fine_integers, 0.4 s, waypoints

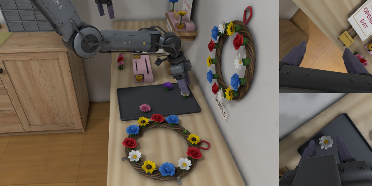R 576 -252 65, 30 -27 -91, -68 -74 0, 53. L 445 405 176, 14 -7 -99, 27 -96 11, 94. Base. Camera 74 -872 644, 32 71 -62, 91 -41 0
57612,-25180,6521,27334,-10654,5766,5313,44456,40468,17595,30134,4333,1908,9400,0,0,0

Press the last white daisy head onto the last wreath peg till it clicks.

57674,-25093,4537,27372,-10623,5785,5313,44493,40455,17585,30131,4330,1903,9400,-13,-44,-3
